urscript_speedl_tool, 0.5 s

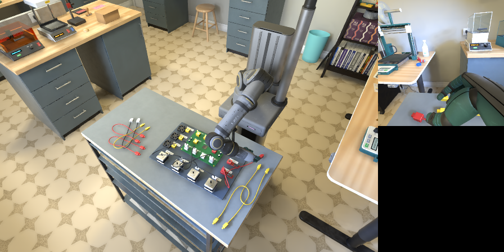R 248 830 587, 58 66 47, 62 1 -78, 17, tips 13 19 104, 13 60 106, 6 36 62. Base. Camera 1758, -4 73 68, 100 5 0

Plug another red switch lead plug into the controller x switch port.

speedl(in_tool([-0.011, 0.001, 0.024, -0.02, 0.02, 0.00]), a=5)
rq_move(202)
set_thumb([0.000, 0.000, 0.000])
set_index([0.000, 0.000, 0.000])
set_middle([0.000, 0.000, 0.000])
set_base([0.000, 0.000, 0.000])
